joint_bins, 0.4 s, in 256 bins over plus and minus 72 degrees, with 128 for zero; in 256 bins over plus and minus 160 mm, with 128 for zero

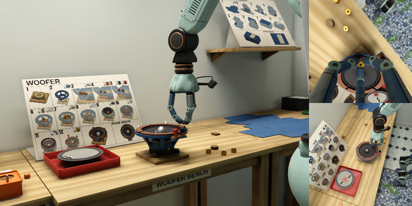R joints -12 24 115 -3 33 -88, 415 92 127, 0 0 -100, -21 98 0, 11, tips 0 -12 146, 12 7 146, -13 7 146. Torso joints 280. Base. Camera -349 746 321, 81 -57 -14, -58 -82 -3

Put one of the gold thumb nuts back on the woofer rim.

128 131 128 128 125 128 0 128 128 128 128 128 128 128 128 128 128 128 128 128
